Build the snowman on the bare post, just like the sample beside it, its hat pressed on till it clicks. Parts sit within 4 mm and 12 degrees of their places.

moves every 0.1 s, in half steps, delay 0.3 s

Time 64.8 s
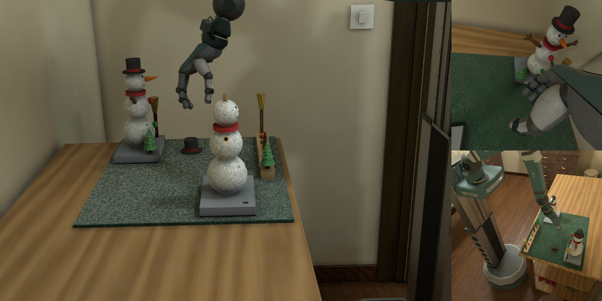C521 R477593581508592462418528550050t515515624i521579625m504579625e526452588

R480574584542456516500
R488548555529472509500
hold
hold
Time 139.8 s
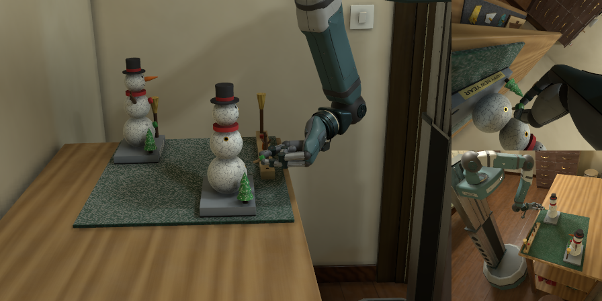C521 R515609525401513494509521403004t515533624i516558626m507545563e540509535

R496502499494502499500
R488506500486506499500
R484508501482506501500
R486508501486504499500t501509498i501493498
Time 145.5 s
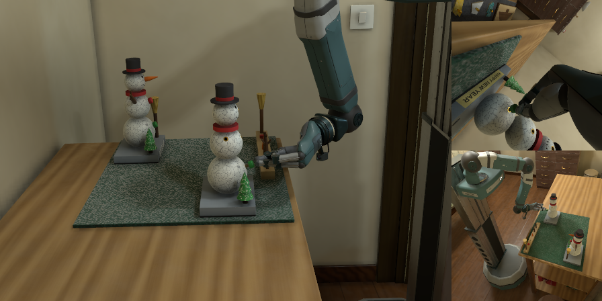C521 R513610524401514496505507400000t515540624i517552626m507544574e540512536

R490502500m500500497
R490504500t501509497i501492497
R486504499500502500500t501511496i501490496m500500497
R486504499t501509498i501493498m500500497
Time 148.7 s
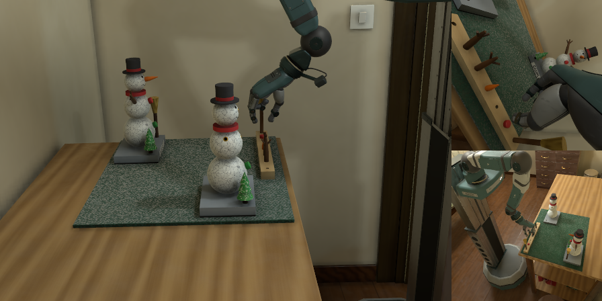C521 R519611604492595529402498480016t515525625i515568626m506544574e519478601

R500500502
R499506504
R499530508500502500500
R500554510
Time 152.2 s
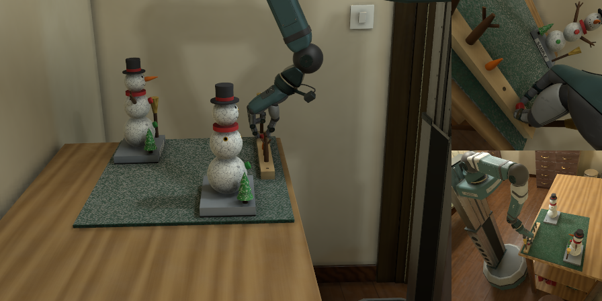C521 R519624611498597526400500493005t515532624i516560626m506544564e520488611

R500482498t500505499i500492498
R500472498502498500500t500504499i500494498m500499502
R497464483508484499500m500499504
R497462459517464497500
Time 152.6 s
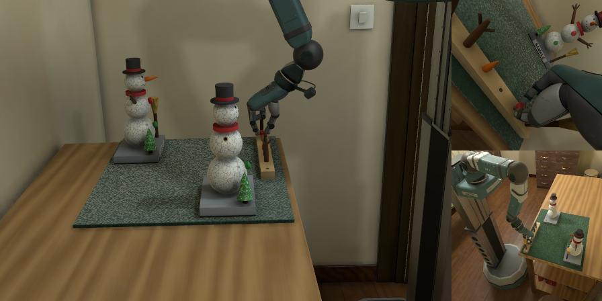C521 R519621611498597526400500493004t515533624i516559626m506545563e520486611

R495462440523448496500m500500503
R496464432527442497500
R496466432527442499500
R498468435526442501500
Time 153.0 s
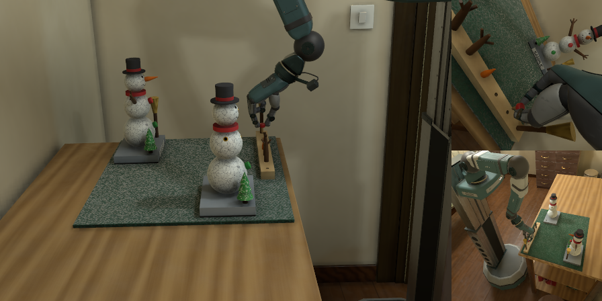C521 R518614608496595531402502481004t515532624i516558626m506544566e520479606

R498470435526442501500
R500472433528442503500
R502476433528442503500
R504482434528442505500
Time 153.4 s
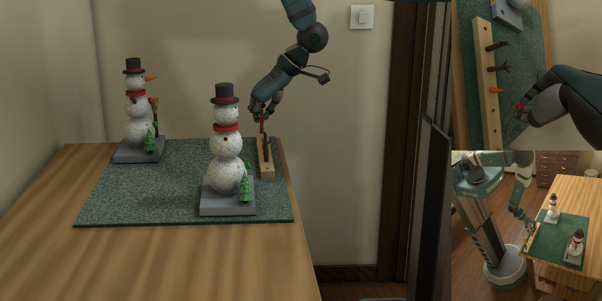C521 R517607595481588544417510445004t515532624i516558626m506544567e519473591

R504486434527444507500t500507498i501493498
R506488432527444509500t500508498m500500499
R506488434527444509500t500509498i501492498
R506490434526444511500t501509498i502491498m500500498
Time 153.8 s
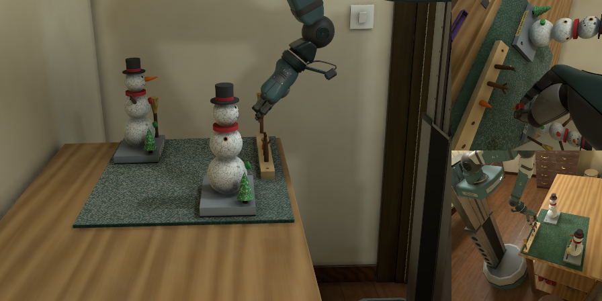C521 R517602582459577549446522419004t515532624i516558626m506544567e520469576

R506494436528444513500i502490497m500500497
R506496436528444513500
R506496436528444515500m500501498
R504494436527446517500
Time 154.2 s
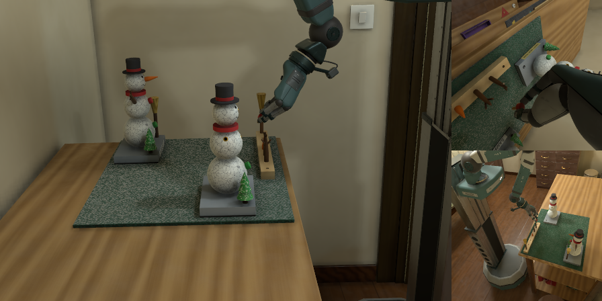C521 R517599568436565541479537410003t515533624i516559626m506544566e524469562

R504494436527446517500
R504494436527446517500
R504492434529446520500
R505490432529446522500
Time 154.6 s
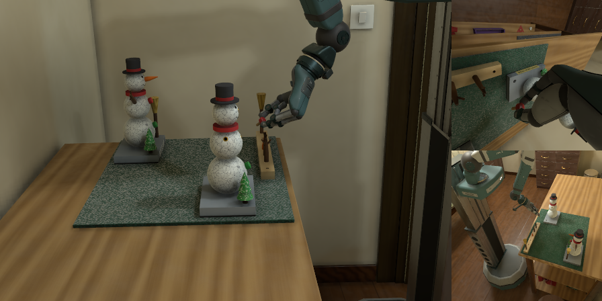C521 R517597555416550523509554416004t515533625i516558626m506545563e529470551

R503488429527446521500
R503486427526448523500
R492490435523456520500
R474500454517472515500
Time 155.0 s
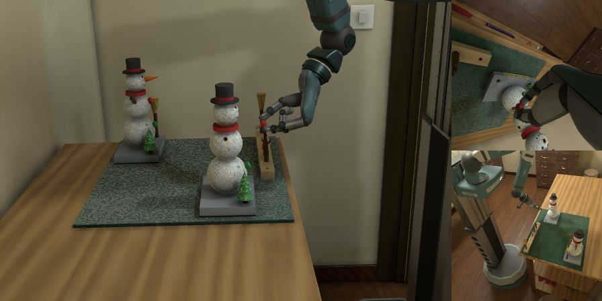C521 R517595540406535498529572437004t515533625i516558626m506545563e534469541

R468506474509486508500
R481504490504496503500t501507498i500494498
R496500497t501505499i500495499m500499502
Rm500499503
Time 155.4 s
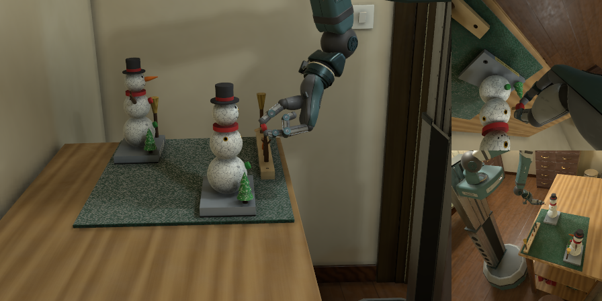C521 R515593527406524474533585459004t515533625i516558626m506545563e539468536

R502500500m500499503
Ri501494498m500500502
hold
R500502502
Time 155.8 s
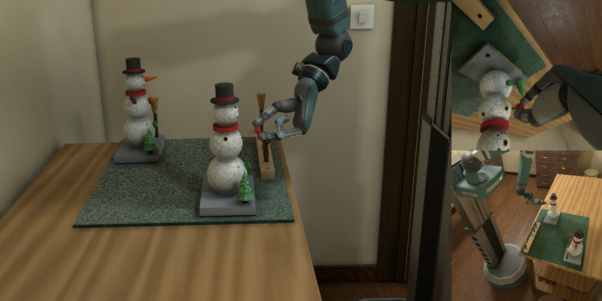C521 R513593525407523473533586461004t515533625i516559626m506544565e539468536

hold
hold
hold
R492502501505500497500
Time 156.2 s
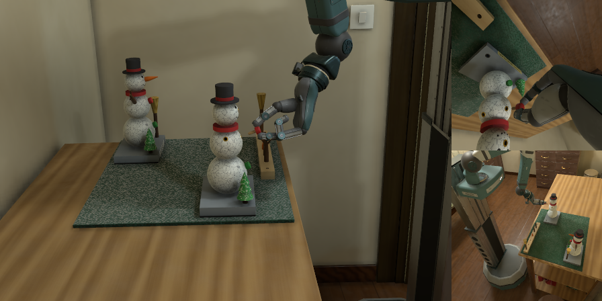C521 R513594525407523473533586461004t515532625i516558626m506544567e539468536

R486504499507500495500
R484504499505500495500
R486504499503502496500
R488504500
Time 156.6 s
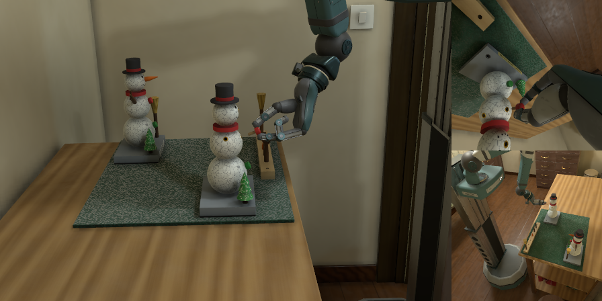C521 R513594526407524473533586462004t515532625i516558626m506544567e539468536

R490504500
hold
R498500500500500500500
R500500500
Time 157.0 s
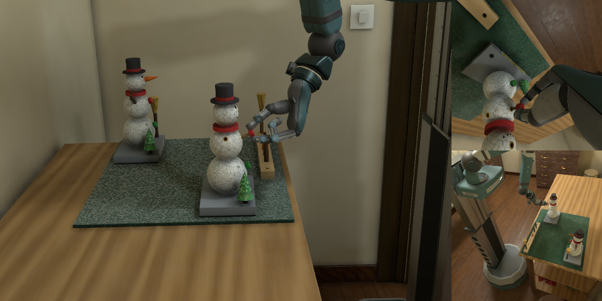C521 R509595525407527474535586464004t515532625i516558626m506544567e538467538

hold
hold
R496502501
R494502501502500498500
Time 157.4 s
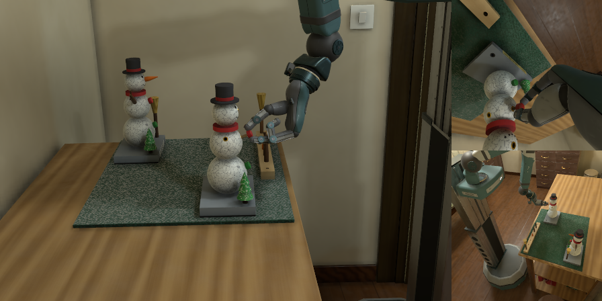C521 R509595525407527475535587464004t515532625i516558626m506544567e538467538

R492502501
R492502501
hold
R496502499
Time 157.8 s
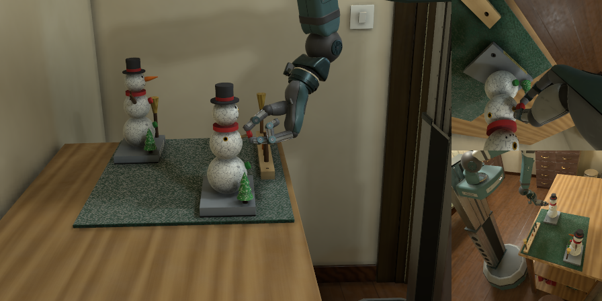C521 R508596525407528475535587465004t515532625i516558626m506544567e538467538

Rt500507498m500499501
Ri501494498
R498500500t501506498i501495498m500499500
Rt500502500i500498500m500501499
R500498500t501499500i500501500
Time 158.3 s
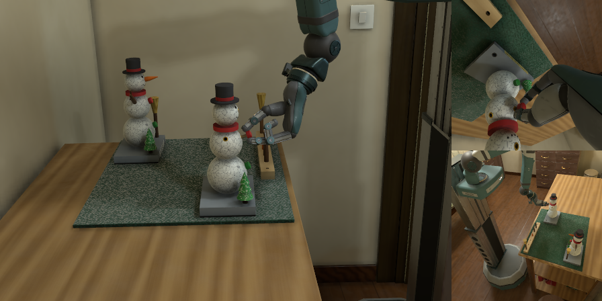C521 R508596525407528475535587465004t515532625i516558626m506544567e537467538

R506498499500498500500t500496500i499503500
R512496500
R518494501500496500500i500502500
R518492501t500502500i500502500m500500502
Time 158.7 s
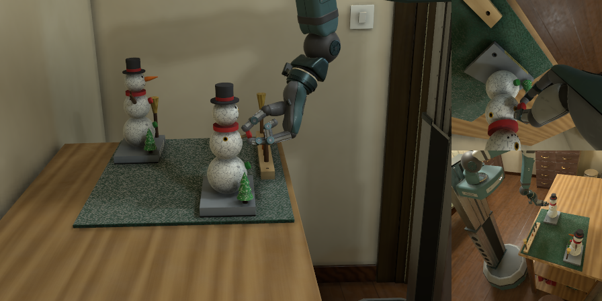C521 R508596525407528475535587465005t515532625i516559626m506544567e537467538

R510496500
Ri500500499m500500502
R500500500t500502500m500500502
Rm500500502
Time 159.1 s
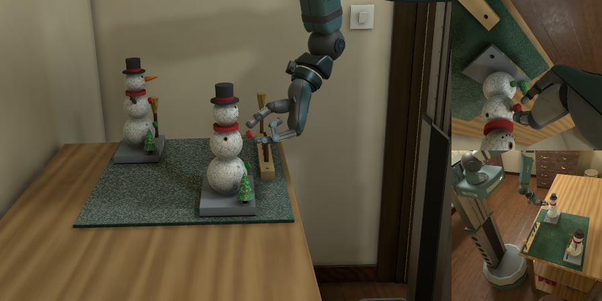C521 R511595525408528473536587466010t515529625i515562626m506545567e538466537

Rm500500502
Rm500500502
R504496503493510493500t500488500i499512501m500500502
R506490509483528483500t500476500i499524501
R510484514473544473500t500466500i499534500m500500502
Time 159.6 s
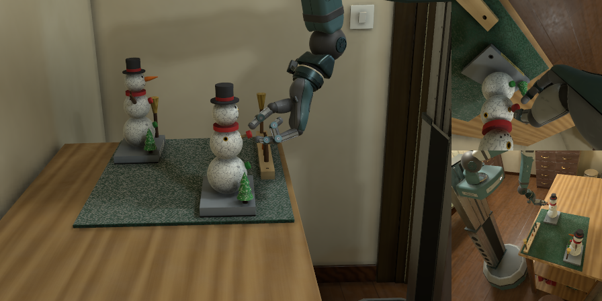C521 R511594525408528473536587466006t515532625i516562625m507545571e539466537

R509482516469550470500t500473500i500526500
R507480516469552470500t500482499i501517499m500499502
R507480516471552472500
R507482516471552472500
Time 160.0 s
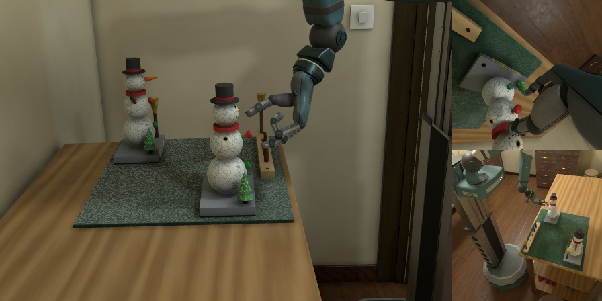C521 R512593528408538489537576447048t515505626i514590626m507544573e539462538

R507482516471552472500
R505482515470554474500t500499500
R505482517472554475500
R503486515472554475500
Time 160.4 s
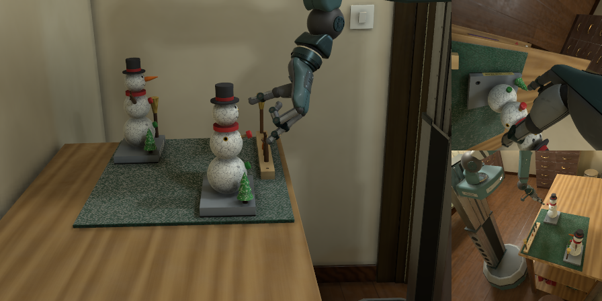C521 R514589532418556512526555421064t515493624i515600626m507544575e541455541

R501488514472554476500
R499490514472554476500
R498492512472556476500
R496496511472556476500
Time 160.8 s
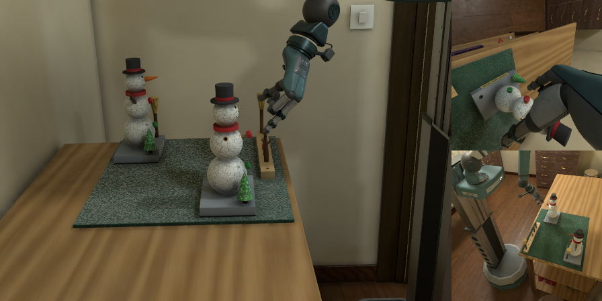C521 R516587536437573526501535406065t515492624i515599626m507544575e542449545

R494496511471556478500
R494496511471556480500
R494496509471556480500
R495498507471556480500
